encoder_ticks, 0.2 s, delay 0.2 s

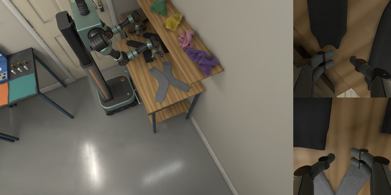R joints 18 -9 90 -9 -102 -5, 531 -180 839, 10 0 -99, 99 8 10, 32, tips 0 -24 144, 12 25 146, -12 25 146. L joints 11 -9 100 -9 -106 48, 484 193 840, 7 0 -100, -65 -76 -5, 32, tips 0 25 145, 12 -24 146, -12 -24 146. Torso joints 747. Base. Camera 114 -1166 2148, 11 43 -90, 93 -37 -6
2249,1941,3077,1942,888,1997,32,0,-24,144,12,25,146,-12,25,146,2171,1947,3187,1943,838,2591,32,0,25,145,12,-24,146,-12,-24,146,747,0,0,2048

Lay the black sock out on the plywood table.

2404,1902,2823,1916,978,2075,40,0,-29,146,12,28,147,-12,28,147,2248,1944,3071,1942,851,2598,40,0,29,145,12,-28,147,-12,-28,147,747,0,0,2048
